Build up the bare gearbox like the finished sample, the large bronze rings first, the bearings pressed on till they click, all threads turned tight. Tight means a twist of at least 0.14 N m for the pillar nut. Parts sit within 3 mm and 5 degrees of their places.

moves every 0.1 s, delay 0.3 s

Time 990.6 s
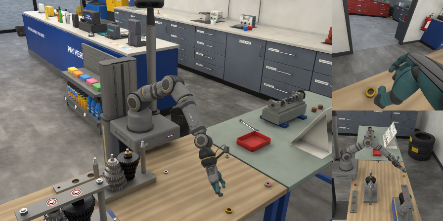C524 R557706508551585484470500405023t513515591i513565591m505537562e507624599

hold
hold
hold
R501503499
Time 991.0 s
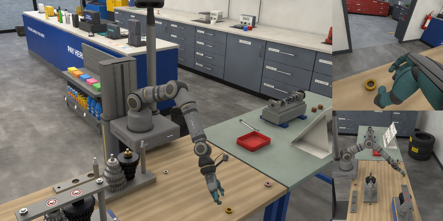C524 R557714508551585484469500405023t513515591i513565591m505537562e511631599

R503507498
R507513497
R511518496
R513521495
R512521495499500500500
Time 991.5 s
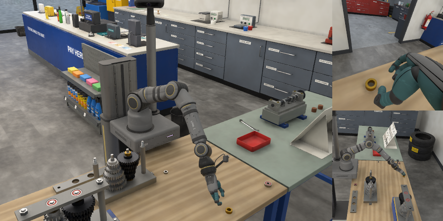C524 R557715507551585484469500405023t513515591i513565591m505537562e512632599

R510518496
R508514497
R506510498500500500500
R504506498
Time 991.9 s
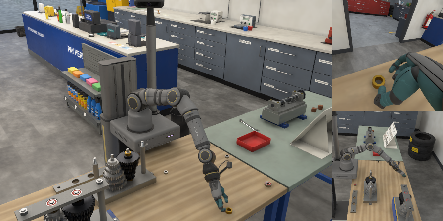C524 R561722506550585484469500405023t513515591i513565591m505537562e514640597

hold
hold
hold
Rt501504500i501495500
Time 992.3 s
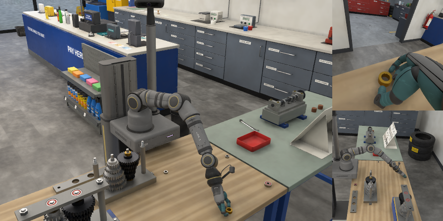C524 R564727505550585483469500405023t513515591i513565591m505537562e515645596

hold
Rt500504500i500495500
Ri500495500
Ri501495500
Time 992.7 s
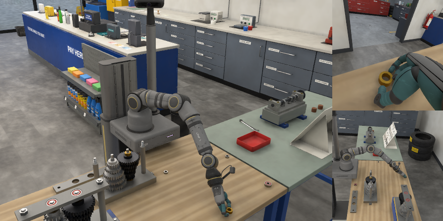C524 R564727505550585483469500405021t514516591i514562592m505537562e515646596

Rt500502500i500495500
Rt501503500i501495500
Rt500500499i500499499
Rt500503499i501497498m500500499
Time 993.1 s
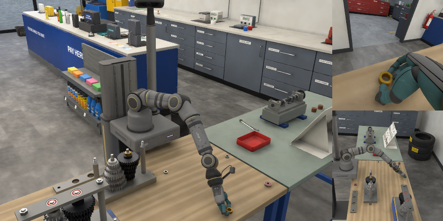C524 R564727505550585483469500405015t514519591i514557592m505537562e515646596

Rt500505498i501494497m500500497
R499499500t501506498
R499496500t501507498i501493498m500500497
R497492500i501492497m500500497
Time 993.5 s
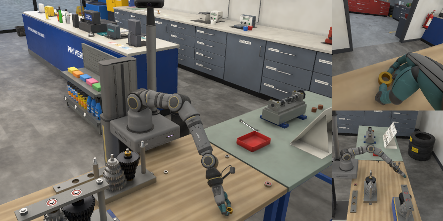C524 R564727505550585483469500405013t514520590i515555591m505537562e515646596

R492486499t500506498
R483479498500501500500m500500497
R473472497500502500500
R463467496500503500500
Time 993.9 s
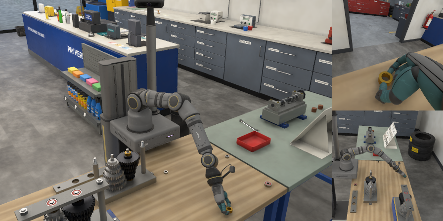C524 R564725505550585483469500405012t514521591i514555592m505537558e515645596

R456464495500504500500m500500498
R452463494500504500500
R450463494500504500500
R450463494501504500500m500501498
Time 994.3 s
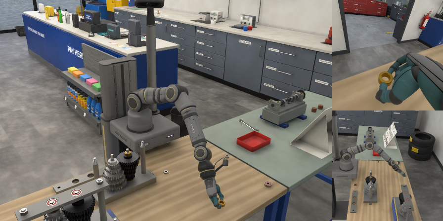C524 R554715504550585482466499406012t514521591i514556592m505537556e512635597

R450463494501504500500
R450463494501504501500
R450463495500504501500
R450463495500504500500
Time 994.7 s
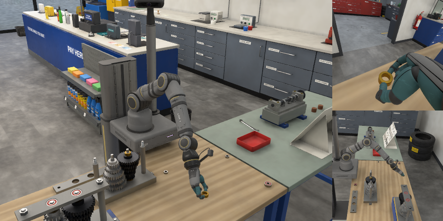C524 R536702501549585479461500408012t514521591i514556592m505537553e502621598

R450463494500504500500
R449465493500504500500
R447469494500504500500
R445475494501504500500
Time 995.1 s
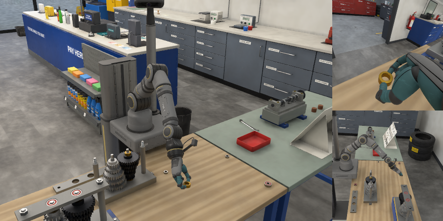C524 R518689499548585477457499410013t514521591i514555592m505538553e489610599

R443482493501504500500
R444487493500504500500e463496501
R447491494500504500500
R456493495500504500500
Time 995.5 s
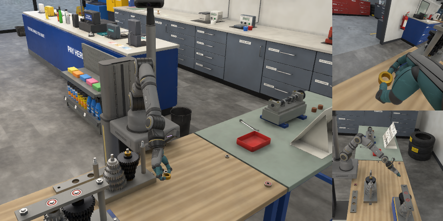C524 R498678497546585474452500412013t514521591i514556592m505538553e475604601

R468495496
R481497497
R491499498500501500500
hold
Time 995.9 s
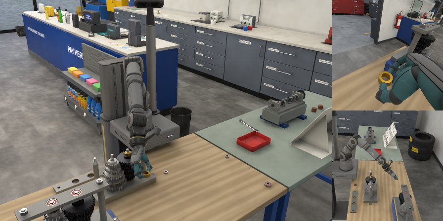C524 R480675495545585472448500415013t514521591i514556592m505538553e463603601

hold
hold
hold
hold
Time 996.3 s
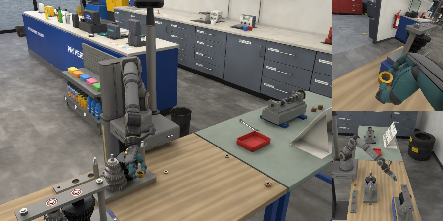C524 R477675494545585472447500415013t514521591i514556592m505538553e460603601

hold
R501500500
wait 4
B493500500
B480500500
B466500500
